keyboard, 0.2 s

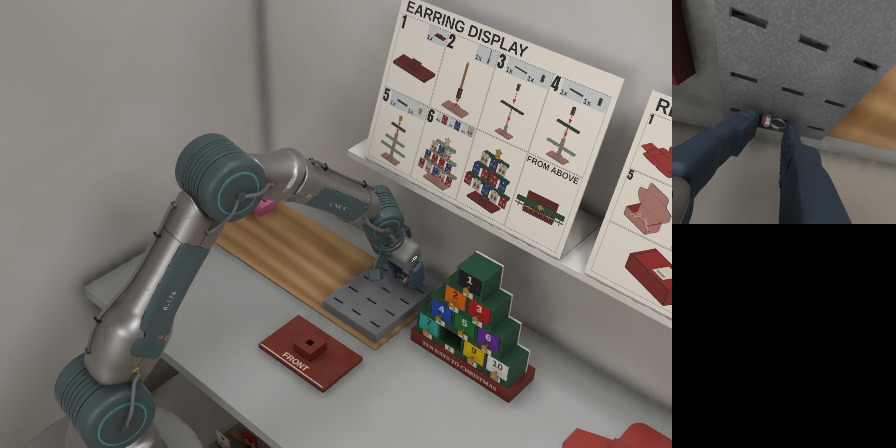R 129 1232 1402, 21 90 39, -75 -11 65, 33. Base. Camera 1277, 0 62 78, 100 0 0

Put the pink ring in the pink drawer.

> s1
